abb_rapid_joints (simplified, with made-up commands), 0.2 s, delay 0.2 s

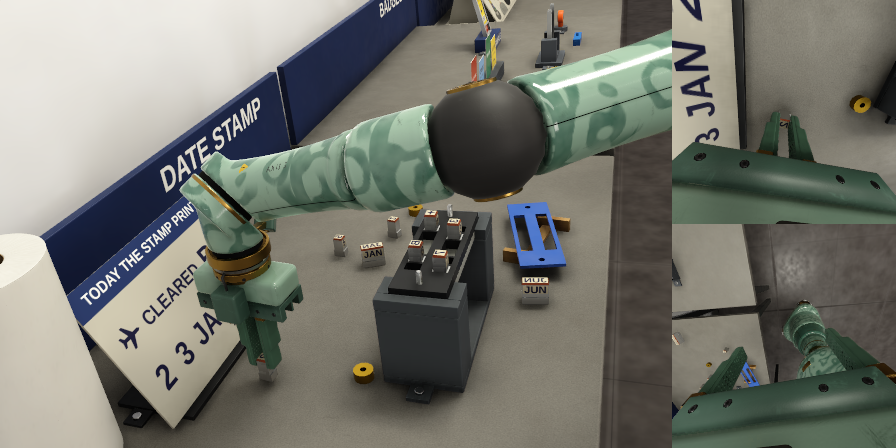R joints 141 39 -105 104 -94 120 -115, 388 -181 363, 0 -1 -100, -71 -71 1, 110. L joints 96 83 -111 62 125 -87 -57, 356 681 40, -1 0 -100, -86 -51 0, 13. Torso joints 397. Base. Camera -256 892 535, 78 -42 -47, -54 -83 -14
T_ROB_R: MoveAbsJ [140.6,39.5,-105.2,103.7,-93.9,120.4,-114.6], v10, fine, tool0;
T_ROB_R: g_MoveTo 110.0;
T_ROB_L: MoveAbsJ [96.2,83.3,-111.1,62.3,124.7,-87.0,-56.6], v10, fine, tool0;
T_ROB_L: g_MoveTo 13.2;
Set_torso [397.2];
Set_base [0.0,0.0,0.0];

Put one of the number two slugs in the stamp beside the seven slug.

T_ROB_R: MoveAbsJ [140.6,39.5,-105.2,103.6,-93.9,120.4,-114.6], v10, fine, tool0;
T_ROB_L: MoveAbsJ [103.7,94.8,-103.2,85.8,122.4,-104.1,-34.0], v500, fine, tool0;
T_ROB_L: g_MoveTo 7.2;
Set_base [0.1,0.0,0.0];
